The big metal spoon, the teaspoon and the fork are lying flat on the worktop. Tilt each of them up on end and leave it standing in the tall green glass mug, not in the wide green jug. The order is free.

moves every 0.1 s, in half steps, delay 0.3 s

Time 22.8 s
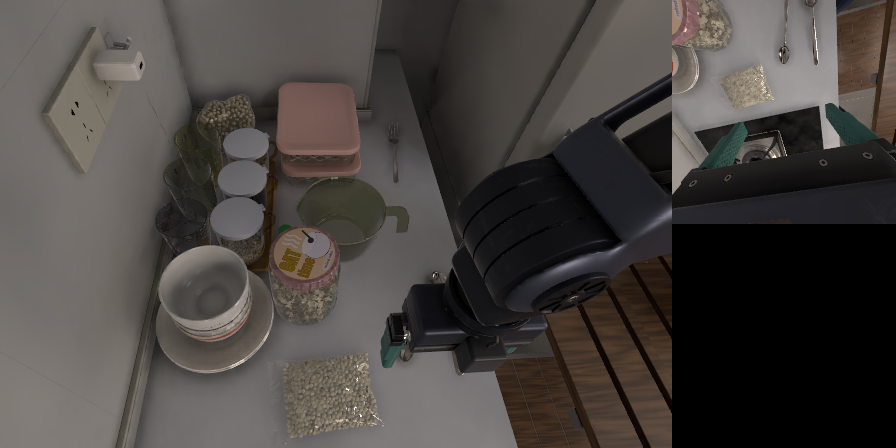C553 R537610289500600500600500508110e636478313

hold
R501502501500496500500
R504506504500488497500
R510512510500476494500
R512516513500466489500
R516520515502458487500
R516522518501456486497
R518522516501454486500
R515522516501452486491
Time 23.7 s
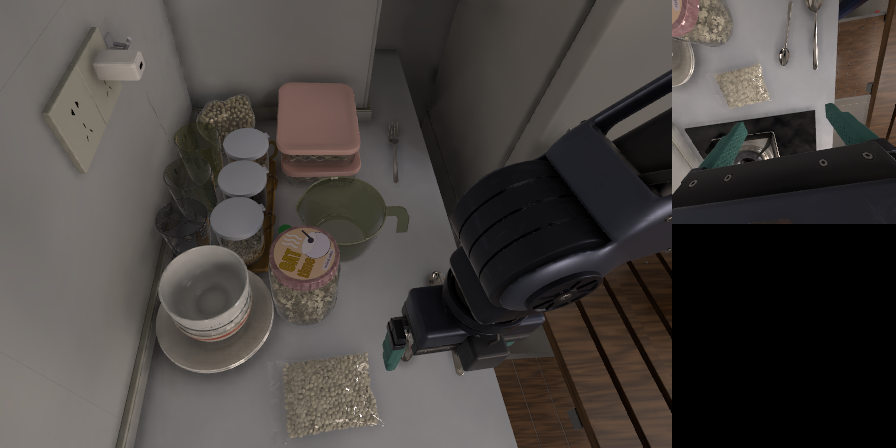C553 R538611290502600500598498519110e634478314

R515520516502452487500
R514520515502452487491
R514520515501452486500
R512520513501452486494
R514518512501452486500
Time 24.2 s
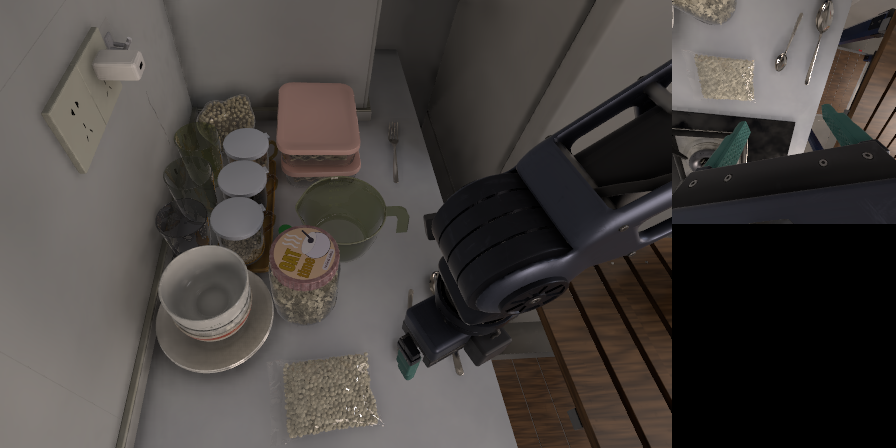C553 R541616293512599503586488549101e630480316

R512518513502452487494
R512518513502452487500
R514520512502452485494
R512518513502452485500
R511518512502452485494
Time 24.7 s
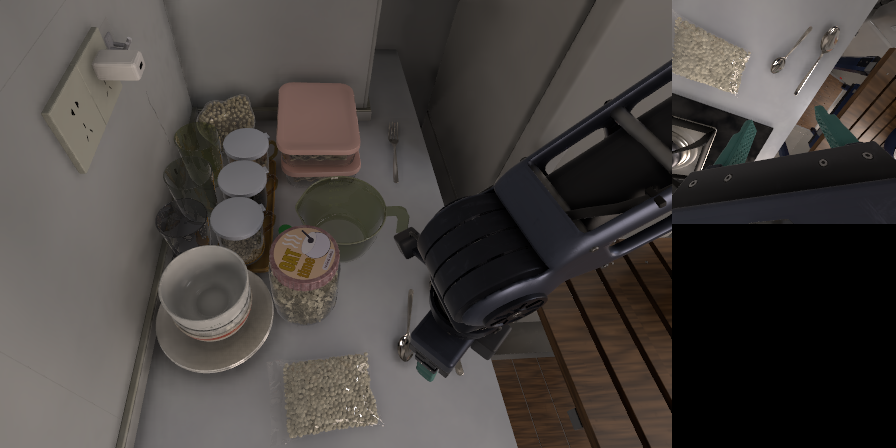C553 R544620296519598509563481575083e626482318

R511518512502452487500
R511520512502452487494
R512520510501454486500
R512518510501452486495
R511518512501452486500e486508494
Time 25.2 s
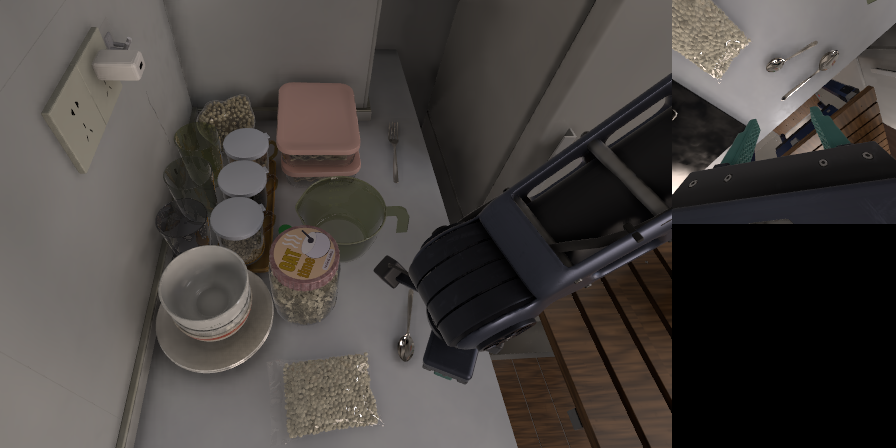C553 R546623299524595518532475591071e621484318

R511518512502452487494
R510520510502452487500
R511520509502452487494
R511520509501452486500
R511518509501452486495
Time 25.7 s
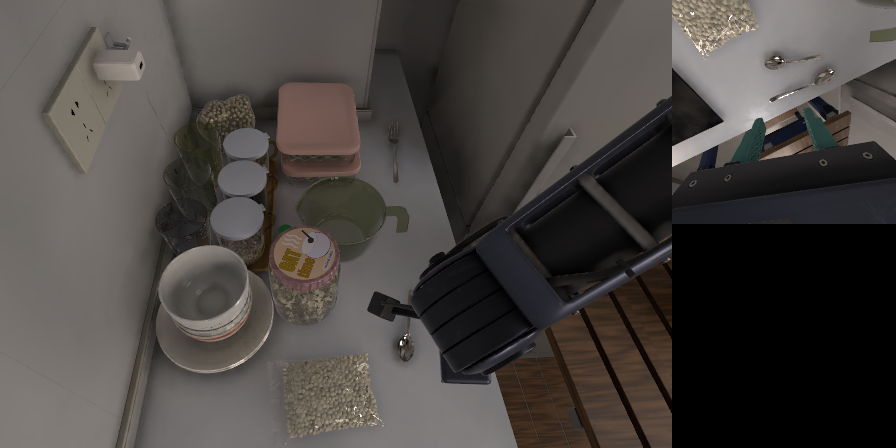C553 R549627301525593527497473596054e618486318

R510518510501452486500
R510518510502452487494
R510520510502452487500
R510520510502452487494
R510522510503452486500
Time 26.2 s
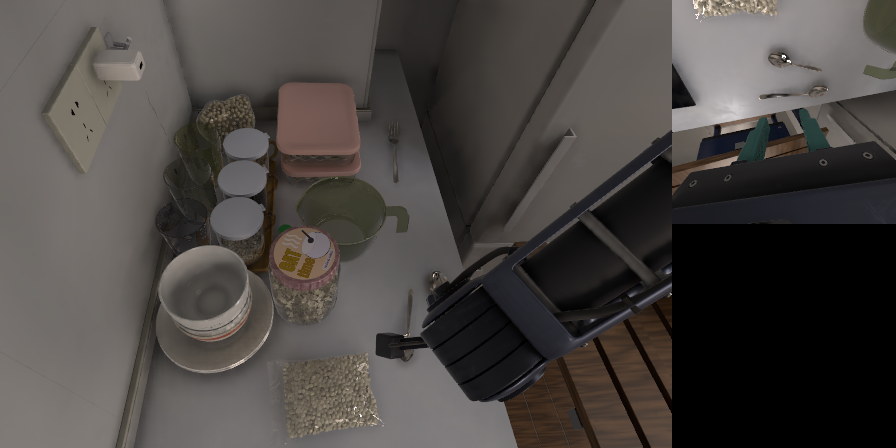C553 R551631303523590536463474589043e616488318

R511522512502452485500
R511522509502452485500
R510522510501452486500
R510522510502452487500
R510522510502452487500
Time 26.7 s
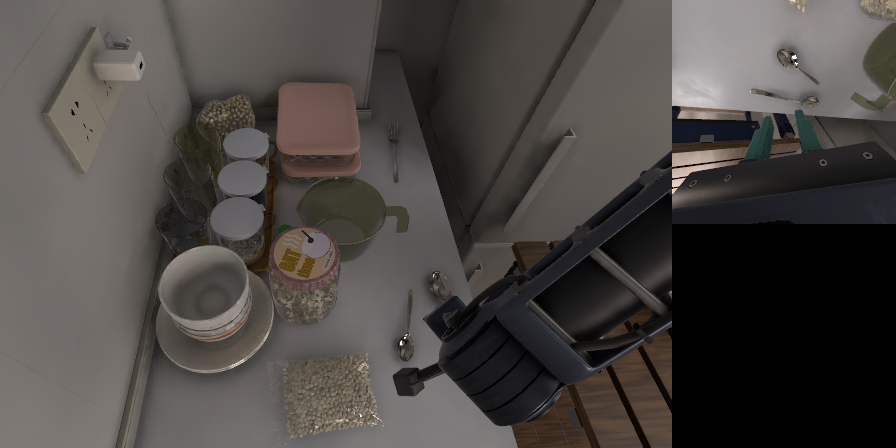C553 R553636305518588545430479568031e614489318

R510522510502454487500
R511524509501454486500
R511526509501452486500
R511526509501452486500
R511528512502452487500
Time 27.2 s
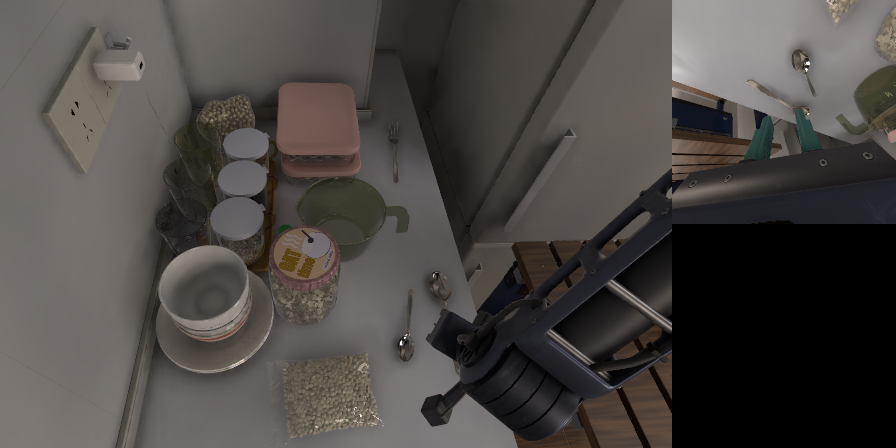C553 R555640307511586550411485544031e613490318

R510528510502452487500
R512532510502454487500
R512534510500460489500
R514538512500472492500
R512542513499484496500
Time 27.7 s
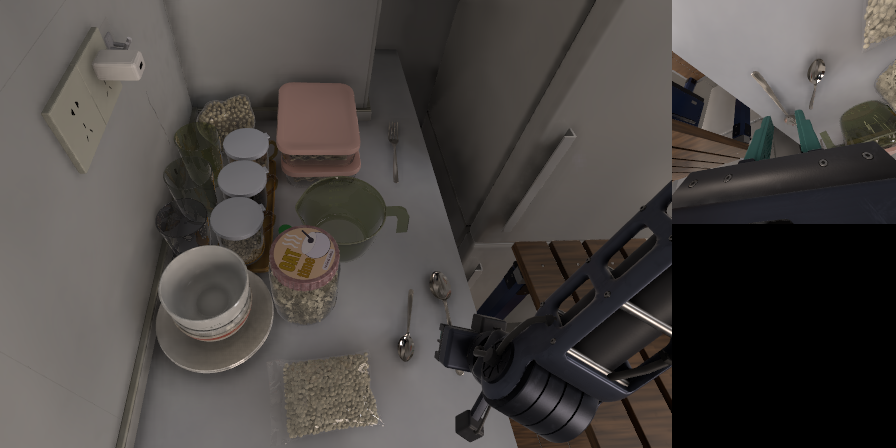C553 R557646309502585553401495512031e611491319

R511536512e483514491
hold
hold
hold
hold
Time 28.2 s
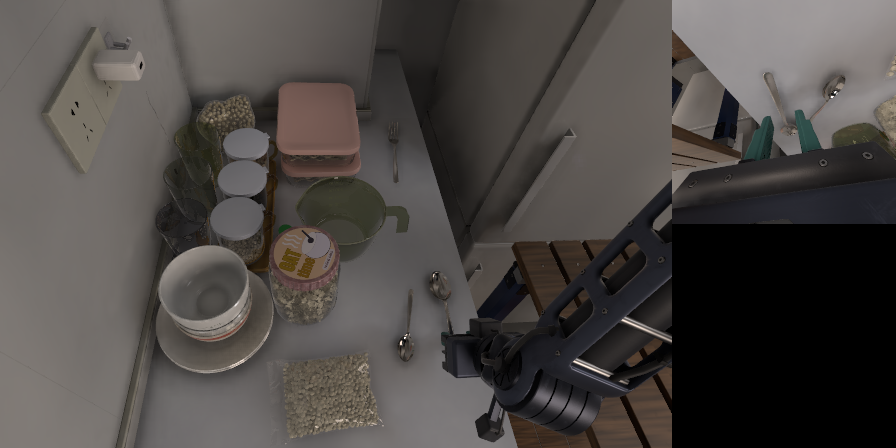C553 R559654312496585553400500492031e608493319

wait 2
R500500500
R503504503
R503508506
R504510507500498500500
R504510507
R505510509
R505510509
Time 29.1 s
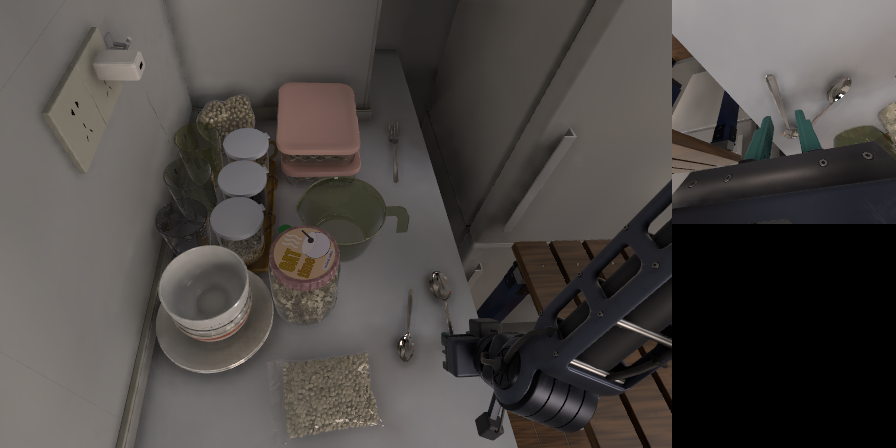C553 R560655312496585553400500492031e607494318

R504512510
R503512509
R503512509
R504512507
R501512507
